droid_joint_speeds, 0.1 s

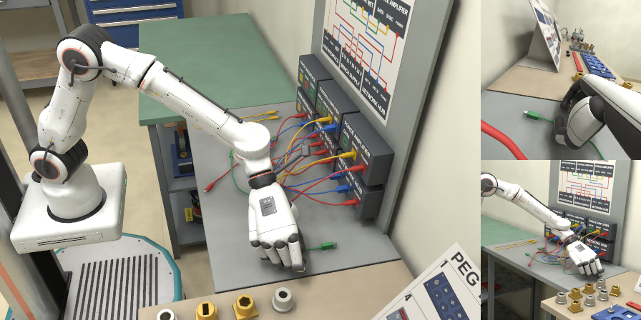R joints 22 23 101 -75 50 117, 643 -378 2, 37 -16 -92, -21 -97 9, 10, tips 25 44 154, 25 89 157, 9 62 106, -14 57 93, -30 55 84. Torso joints 320. Base. Camera 428 -953 775, 11 78 -62, 99 -16 -3

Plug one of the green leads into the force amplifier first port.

[0.03, 0.01, -0.02, 0.01, -0.02, -0.02, 0.93, 0.008, 0.011, -0.003, 0.000, 0.000, 0.000, 0.000, 0.000, 0.000, 0.000, 0.000, 0.000, 0.000, 0.000, 0.000, 0.000, 0.000, 0.000, 0.00]
